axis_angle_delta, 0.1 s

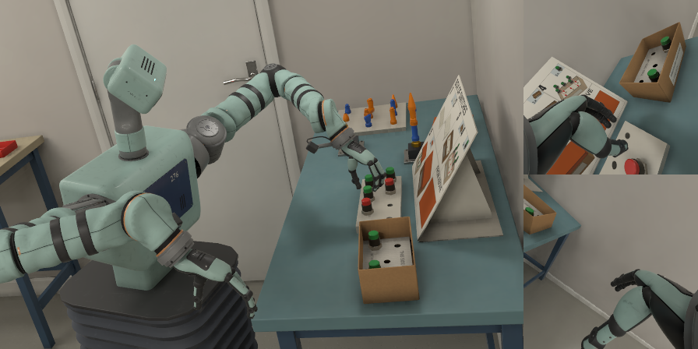R 441 -330 219, 0 0 -100, 100 9 0, 81, tips 13 -10 103, 18 89 104, 4 90 105. L 466 308 119, 2 -2 -100, -99 15 -2, 32, tips 13 -17 105, 18 -62 105, 3 -62 105. Base. Camera 1001 -1043 823, -48 78 -39, 88 44 -19

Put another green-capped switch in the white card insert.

right position: 0.0 0.0 0.0; thumb: 0.0 0.0 0.0; index: 0.0 0.0 0.0; middle: 0.0 0.0 0.0
left position: -1.9 4.6 -0.3; rotation: 0.07 0.13 0.99 5.1; gripper: 3.2; thumb: 0.0 0.0 0.0; index: 0.0 -0.1 0.1; middle: 0.0 0.0 0.1
base: 0.0 0.0 0.0
